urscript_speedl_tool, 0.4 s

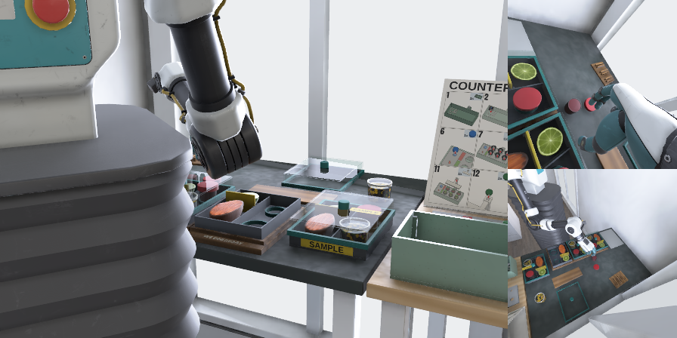R -137 329 1267, -1 100 -1, -12 1 99, 61, tips 15 9 124, 24 84 125, 7 85 125, -10 40 66, -22 39 59. Base. Camera 439, -1 28 96, 100 2 0

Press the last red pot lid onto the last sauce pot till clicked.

speedl(in_tool([-0.063, 0.181, 0.043, 0.00, -0.02, -0.16]), a=5)
rq_move(93)
set_thumb([0.000, 0.000, 0.000])
set_index([0.000, 0.000, 0.000])
set_middle([0.000, 0.000, 0.000])
set_ring([0.000, 0.000, 0.000])
set_little([0.000, 0.000, 0.000])
set_base([0.000, 0.000, 0.000])
